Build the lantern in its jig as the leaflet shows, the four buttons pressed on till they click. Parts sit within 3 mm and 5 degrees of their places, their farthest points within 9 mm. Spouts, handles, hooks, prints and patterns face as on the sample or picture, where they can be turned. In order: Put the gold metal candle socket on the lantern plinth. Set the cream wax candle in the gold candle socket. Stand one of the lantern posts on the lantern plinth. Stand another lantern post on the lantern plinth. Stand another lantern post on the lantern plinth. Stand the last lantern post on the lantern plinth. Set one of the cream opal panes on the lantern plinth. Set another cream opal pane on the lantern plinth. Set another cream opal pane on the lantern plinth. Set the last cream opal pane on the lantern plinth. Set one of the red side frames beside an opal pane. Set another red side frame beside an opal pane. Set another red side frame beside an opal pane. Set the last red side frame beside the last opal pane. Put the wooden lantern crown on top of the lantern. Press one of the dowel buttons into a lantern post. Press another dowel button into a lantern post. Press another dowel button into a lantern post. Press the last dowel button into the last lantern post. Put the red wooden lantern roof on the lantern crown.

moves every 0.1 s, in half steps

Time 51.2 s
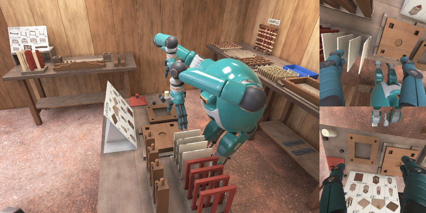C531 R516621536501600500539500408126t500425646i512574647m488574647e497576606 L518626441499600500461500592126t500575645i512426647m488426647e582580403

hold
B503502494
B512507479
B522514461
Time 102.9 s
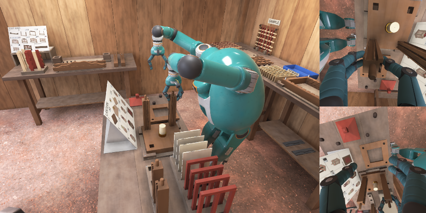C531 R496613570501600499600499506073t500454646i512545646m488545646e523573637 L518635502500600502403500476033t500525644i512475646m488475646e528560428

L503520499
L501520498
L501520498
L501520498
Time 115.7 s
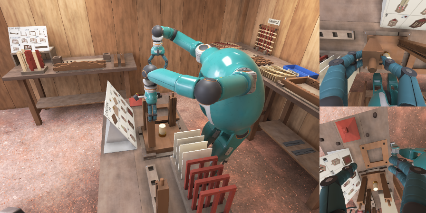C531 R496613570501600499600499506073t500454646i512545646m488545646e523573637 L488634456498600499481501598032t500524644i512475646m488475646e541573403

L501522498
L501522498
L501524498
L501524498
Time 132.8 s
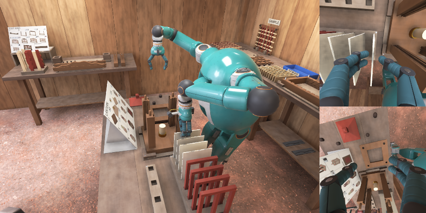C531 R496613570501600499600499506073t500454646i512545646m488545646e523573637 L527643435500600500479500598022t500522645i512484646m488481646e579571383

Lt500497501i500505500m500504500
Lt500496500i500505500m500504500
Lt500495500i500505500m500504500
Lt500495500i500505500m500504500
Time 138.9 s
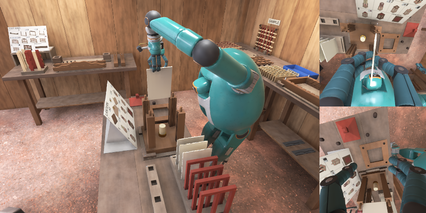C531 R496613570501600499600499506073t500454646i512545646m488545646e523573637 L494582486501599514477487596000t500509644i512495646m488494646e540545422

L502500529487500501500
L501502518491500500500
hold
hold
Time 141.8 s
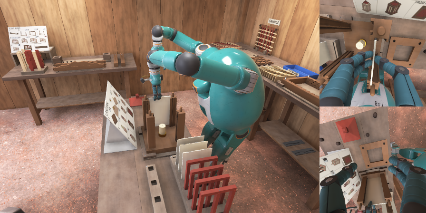C531 R496613570501600499600499506073t500454646i512545646m488545646e523573637 L494629496503600496476504597002t500512645i512493647m488492646e526559433

L510448478t500503500i500496500m500496500
L523456449502500501500t500508500i500488500m500490500
L536470420t500506500
L545486404t500505500m500493501e560488411
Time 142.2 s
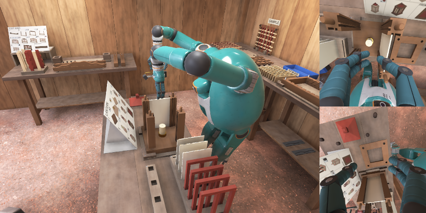C531 R496613570501600499600499506073t500454646i512545646m488545646e523573637 L500620483502600497476503597018t500519645i512483647m488484646e533554422

L546496402500502500500m500496501e566494411
L546504402502502501500e571502416
L548514403
L548520403
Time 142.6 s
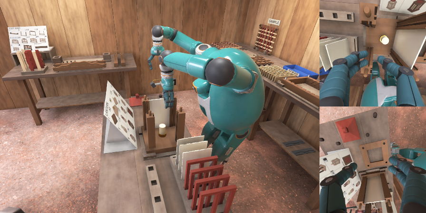C531 R496613570501600499600499506073t500454646i512545646m488545646e523573637 L509621464501600498477502597021t500520645i512481647m488482647e549555404

L547524405500502500500
L547524405502502501500
L549526406
L548526408
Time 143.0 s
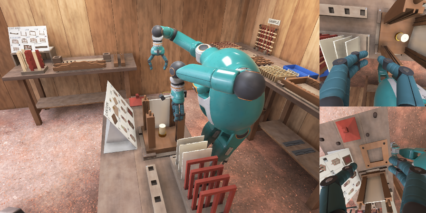C531 R496613570501600499600499506073t500454646i512545646m488545646e523573637 L519627444500600499478501598021t500520645i512481647m488482647e569560389

L547528410500500500500
L544528417502502501500
L539530432
L523532460
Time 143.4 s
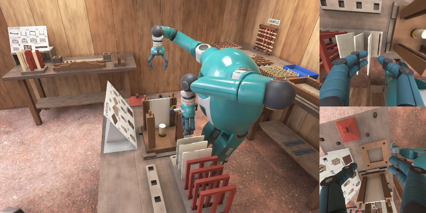C531 R496613570501600499600499506073t500454646i512545646m488545646e523573637 L529633426500600501479499598021t500520645i512481647m488481647e589565383

L507530485
L500518500
L499506502
hold
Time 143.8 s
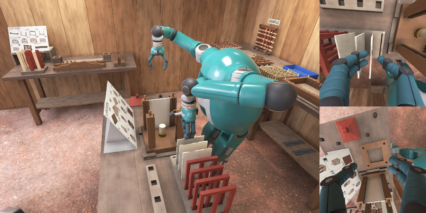C531 R496613570501600499600499506073t500454646i512545646m488545646e523573637 L530637425500600500479500598021t500520645i512481647m488481647e590566382

hold
hold
L499514497t500497500i500504500m500504500
L499526493t500496500i500505500m500505500
L501530494i500505500m500505500
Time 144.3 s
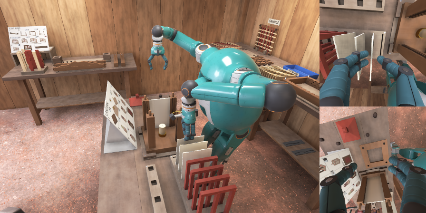C531 R496613570501600499600499506073t500454646i512545646m488545646e523573637 L530640424500600500479500598017t500518645i512483647m488484647e590567382

L502524496t500496500i500505500m500505500
L500514500t500496501i500505500m500505500e497496501
Lt500496501i500505500m500505500
Lt500495500i500505500m500506500
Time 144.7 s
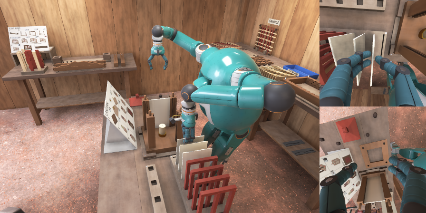C531 R496613570500600499600500506073t500454646i512545646m488545646e523573637 L529643424500600500479500598007t500513646i512489647m488489647e589566382

Lt500494500i500505500m500506500
Lt500494500i500505500m500505500
Lt500494497i500504498m500505497
Lt500483490i500513493m500514492
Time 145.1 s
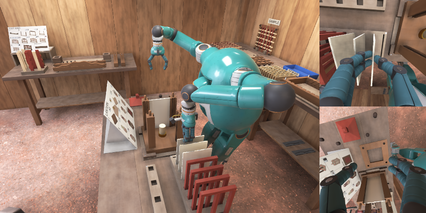C531 R496613570501600499600499506073t500454646i512545646m488545646e523573637 L530643424500600500479500598001t500510647i512492647m488492648e589566382

Lt500473482i500521488m500522487
Lt500471480i500523487m500524486
Lt500471481
Lm500524487
Lt500472482
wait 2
L500484500
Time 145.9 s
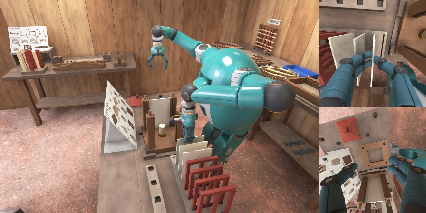C531 R496613570501600499600499506073t500454646i512545646m488545646e523573637 L530643424500600500479500598000t500508644i512493646m488493646e589566382

L500466500
L500450500
L500438500500496500500
L497424501502484501500
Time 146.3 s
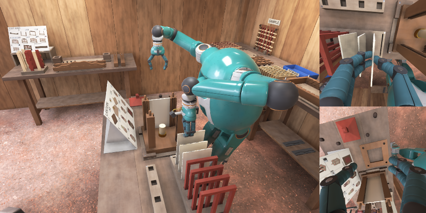C531 R496613570501600499600499506073t500454646i512545646m488545646e523573637 L530635423500600500478500598000t500508644i512493646m488493646e591565383

L495418502504472500500
L490412502504466500500
L483408503503466499500
L478406505504464500500
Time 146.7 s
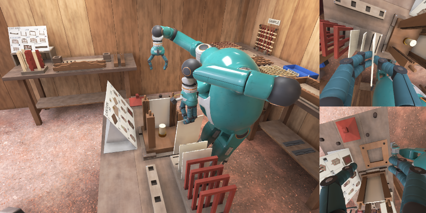C531 R496613570501600499600499506073t500454646i512545646m488545646e523573637 L528617424499600502459497591000t500508644i512493646m488493646e592562384

L473408506504464500500e477474512
L473410507504464500500
L475412513502464501500
L476418520504464502500
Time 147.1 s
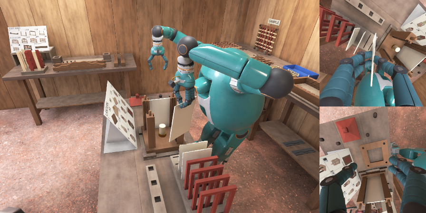C531 R496613570501600499600499506073t500454646i512545646m488545646e523573637 L523597425498600505436495577000t500508644i512493646m488493646e586556386

L475422526504464502500
L473424536504464502500
L471426549503464503500e459460532
L471432559503464503500e458452540
